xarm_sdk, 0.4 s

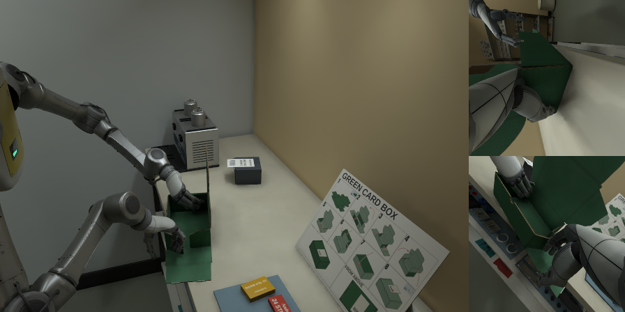R 477 -144 875, 0 0 -100, 96 29 0, 52, tips 13 17 134, 24 85 135, 7 85 135, -11 86 132. L 643 109 848, 76 -16 -63, 21 98 0, 6, tips 17 -40 134, 24 -61 134, 6 -64 135, -12 -66 132. Base. Camera 376 -1119 1651, 29 85 -43, 95 -32 -1
right.set_servo_cartesian([477.3, -143.7, 874.7, 179.8, -0.1, 106.7])
right.set_gripper_position(428)
right.move_thumb(13.0, 16.6, 134.3)
right.move_index(24.4, 85.2, 135.5)
right.move_middle(6.6, 84.8, 135.2)
right.move_ring(-11.3, 86.1, 131.7)
left.set_servo_cartesian([643.3, 109.0, 848.4, 179.7, 50.8, 167.9])
left.set_gripper_position(50)
left.move_thumb(16.8, -40.1, 134.0)
left.move_index(24.2, -60.8, 133.6)
left.move_middle(5.9, -64.0, 134.9)
left.move_ring(-11.9, -65.6, 131.6)
base.move(0.0, 0.0, 0.0)

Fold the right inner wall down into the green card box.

right.set_servo_cartesian([487.4, -76.7, 874.9, 179.8, 0.0, 106.5])
right.set_gripper_position(429)
right.move_thumb(13.1, 16.4, 134.4)
right.move_index(25.1, 85.3, 135.5)
right.move_middle(6.6, 85.3, 135.8)
right.move_ring(-11.6, 86.5, 131.0)
left.set_servo_cartesian([645.3, 107.8, 842.4, 179.4, 53.1, 167.2])
left.set_gripper_position(0)
left.move_thumb(18.8, -51.6, 130.1)
left.move_index(23.3, -52.7, 130.4)
left.move_middle(5.9, -64.7, 134.8)
left.move_ring(-11.9, -65.8, 131.6)
